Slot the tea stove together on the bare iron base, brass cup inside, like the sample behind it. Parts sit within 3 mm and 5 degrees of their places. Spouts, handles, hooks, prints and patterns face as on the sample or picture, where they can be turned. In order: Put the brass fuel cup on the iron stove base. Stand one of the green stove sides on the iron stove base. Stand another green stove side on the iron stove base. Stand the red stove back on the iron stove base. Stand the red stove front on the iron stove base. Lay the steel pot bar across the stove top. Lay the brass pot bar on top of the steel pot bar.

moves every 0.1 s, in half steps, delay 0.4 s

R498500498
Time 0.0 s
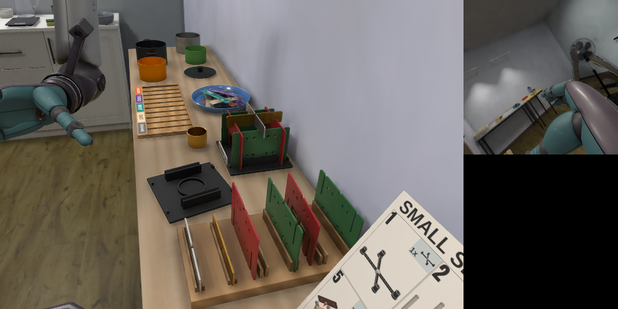C532 R448546338555514418424467444096t515488623i521606624m504606625r487607622l472604602e442467418

hold
Ri501500500r500489501l500498501
Ri502500500m501500500r500458494l502476507
Ri502500500m502500500r502437467l506446496
Rm502500500r503450448l507439468
Rl505462455
Rl501489465
Rl500500486
Rt500501500i500499500m500499500r500501495l500502494
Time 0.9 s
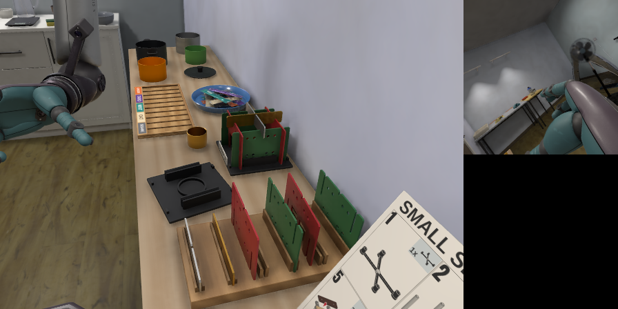C532 R448546338555514418424466444096t515488623i523605624m505606625r488562613l474576609e442467418

R500500502502502498500t500511501i500492501m500489500
R503500509507506497500
R507500521513512494500t500507501i501493501m500495500
R508500534519520493500i501498500m500499500
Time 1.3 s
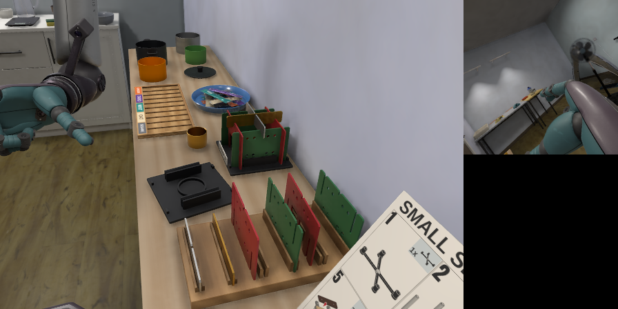C532 R448546338555514418424466444096t515488623i523606624m506606625r490539571l478538563e442467418

R512502547524526490500i500498500m500499500
R515504555528530489500
R516506560531532485500
R518506562533532485500
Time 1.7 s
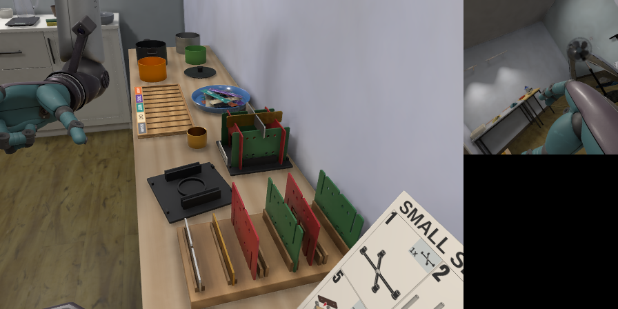C532 R448546339553516417422469445084t515498624i523597625m506597625r490540566l479539560e441464417

R518506562533532483500
R518506562533532483500
R518506562533532483500
R518508562531532483500
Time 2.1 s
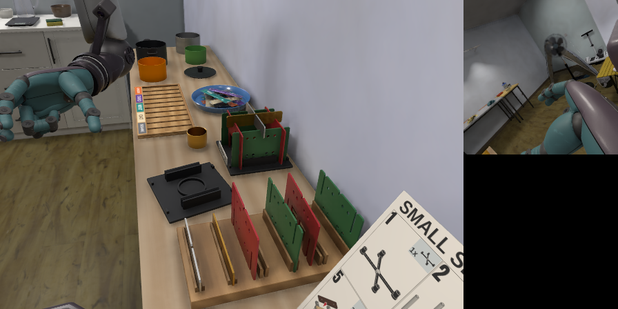C532 R450547348540526412413482455083t515498625i523595625m506596625r490540566l479539560e437456412

R518508562532532481500
R518508562532532481500
R516508564532532481500
R516510564532532479500
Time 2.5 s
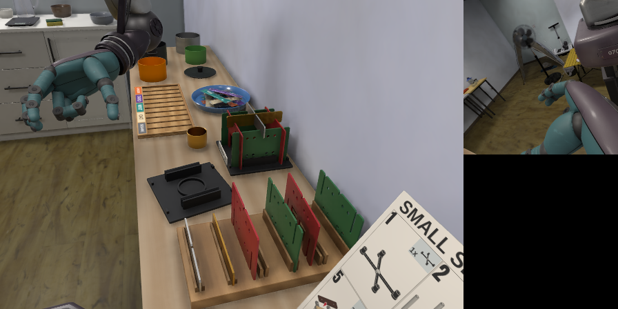C532 R453548359527540412405498470083t515498625i523595625m506596625r490540566l479539560e435450406

R516510564532532479500
R518512564532530477500
R516512564532530477500
R516514564530530477500
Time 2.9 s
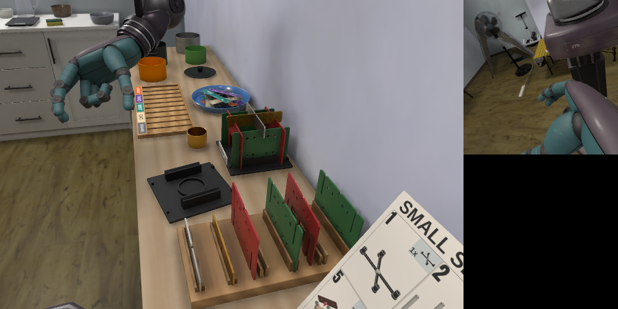C532 R455550370516553417401512489083t515498625i523595625m506596625r490540566l479539560e434447402

R516514564530530477500
R516514564530530477500
R516514564531530475500
R513516565531530475500
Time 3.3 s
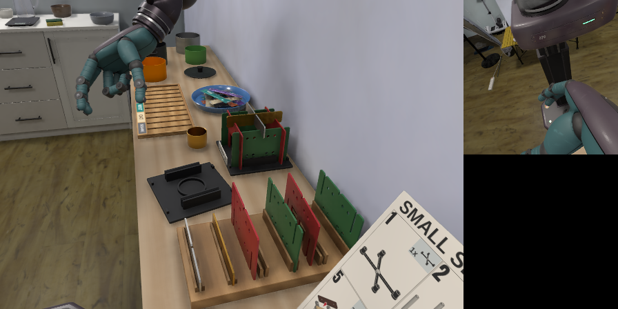C532 R458553382509566425404525510083t515498625i523595625m506596625r490540566l479539560e432445398

R513518565529530472500
R513518565529530472500
R513518565527530472500
R513520567527530472500
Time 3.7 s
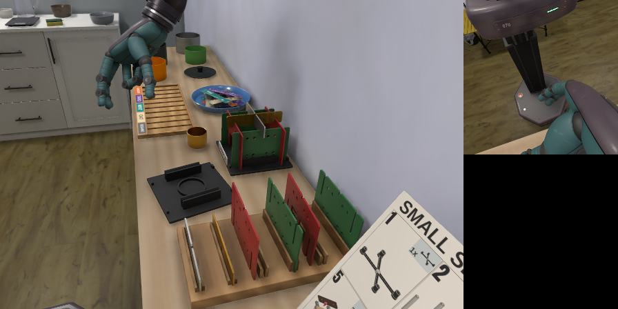C532 R460556393506577436411533531083t515498625i523595625m506596625r490540566l479539560e431443395

R513520567527530470500
R513522567527530470500
R513522567525528470500
R513524567525528470500e487494506
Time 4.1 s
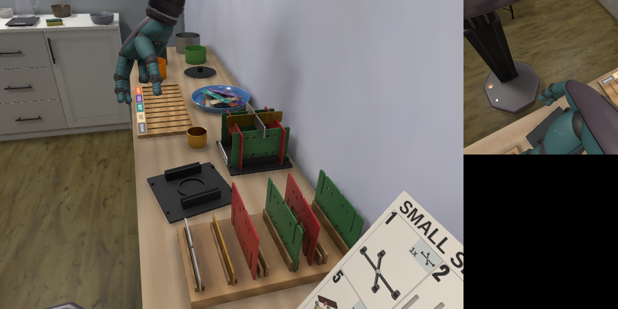C532 R463560405509585448424539552083t515498625i523595625m506596625r490540566l479539560e429441393

R513524567524528468500e488496510
R513524569524530468500
R511526569522530467500
R511528569522530467500
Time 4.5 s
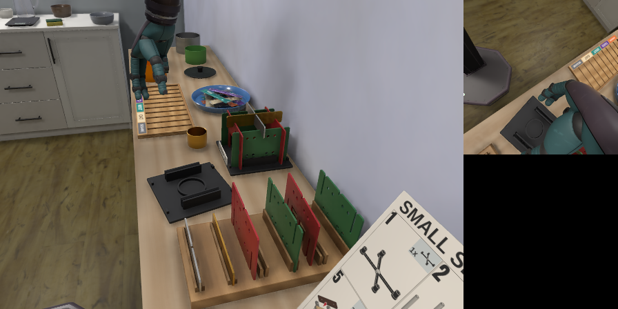C532 R466564417516590460442542570083t515498625i523595625m506596625r490540566l479539560e427439392

R511528569520530465500
R513528569520530465500
R510530571520528465500
R510532571518528465500
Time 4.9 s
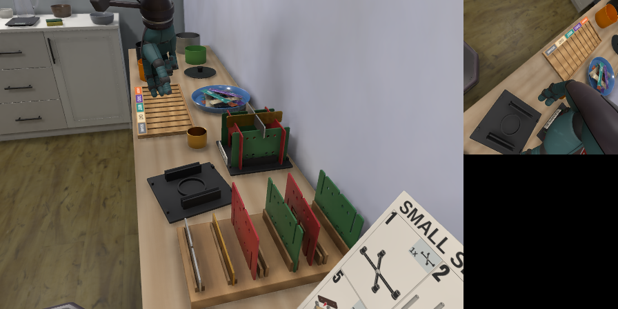C532 R468568430526591468462540584083t515498625i523595625m506596625r490540566l479539560e425439394

R510532571516528464500
R510532573516530464500
R512534573516530464500e504548586
R512534573515530462500e501556591
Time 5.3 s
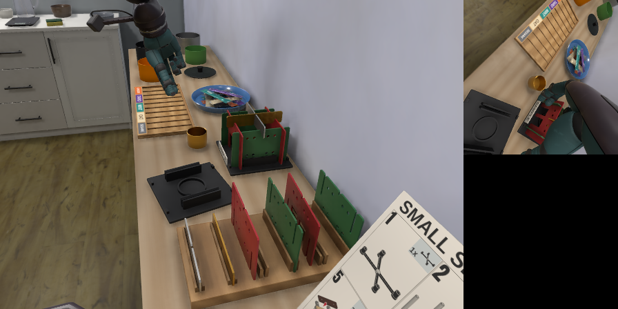C532 R471573442538588473485535592083t515498625i523595625m506596625r490540566l479539560e426441399

R514536571513530462500e494564596
R512536571513530462500
R512536573512530464500
R512536573510530463500
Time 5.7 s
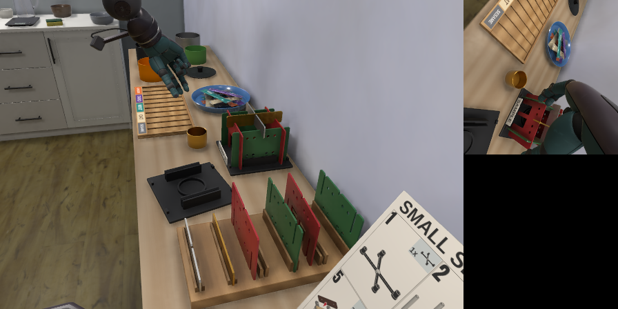C532 R473578454551582473508527596083t515498625i523595625m506596625r490540566l479539560e427447411

R512536571508530463500
R511536565508528467500
R507530554507524471500
R505522539506518479500
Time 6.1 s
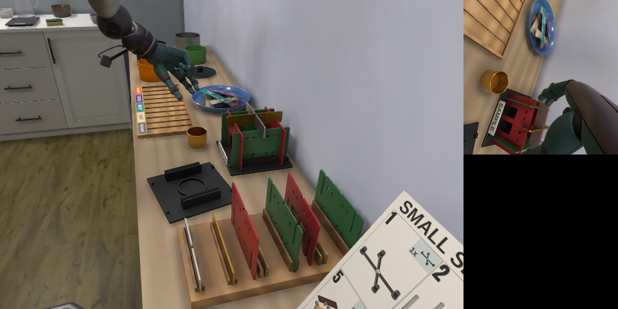C532 R476584467562572469529516594083t515498625i523595625m506596625r490540566l479539560e425458427

R502514525502512486500
R500506512501506492500
R500502502
hold
